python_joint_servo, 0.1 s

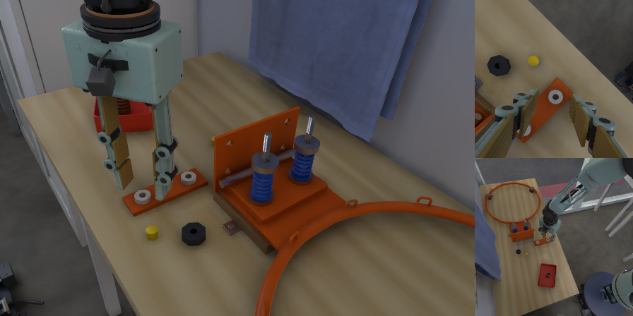R joints -45 47 107 0 26 -80, 562 535 54, 0 0 -100, -82 -57 0, 55. Torso joints 160. Camera 1007 358 465, -61 50 -62, 60 80 5
arm.servo_j([-0.789, 0.825, 1.866, -0.003, 0.448, -1.391])
arm.gripper.move(0.055)
torso.move(0.160)

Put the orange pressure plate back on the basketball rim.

arm.servo_j([-0.808, 0.828, 1.828, -0.004, 0.483, -1.110])
arm.gripper.move(0.058)
